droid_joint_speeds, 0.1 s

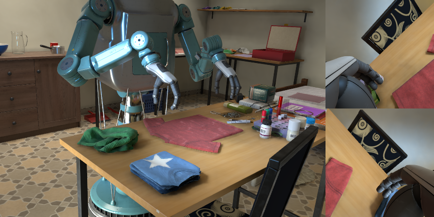R joints 32 36 -27 119 29 -87 30, 494 -218 164, -1 0 -100, 99 15 -1, 68, tips 15 5 125, 21 88 126, 4 88 125. L joints 28 11 -29 118 2 -99 31, 480 130 152, -1 0 -100, -100 -1 1, 64, tips 16 -7 124, 21 -87 125, 4 -86 125. Torso joints 312. Base. Camera 1250 -905 440, -72 64 -28, 66 75 4

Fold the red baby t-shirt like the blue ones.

[0.29, -0.37, -0.27, -0.44, -0.17, 0.12, -0.10, 0.38, 0.000, 0.000, 0.000, 0.000, 0.000, 0.000, 0.000, 0.000, 0.000, 0.03, 0.05, 0.05, -0.35, 0.07, 0.35, -0.05, 0.43, 0.000, 0.000, 0.000, 0.000, 0.000, 0.000, 0.000, 0.012, 0.000, -0.003, 0.000, 0.000, 0.00]
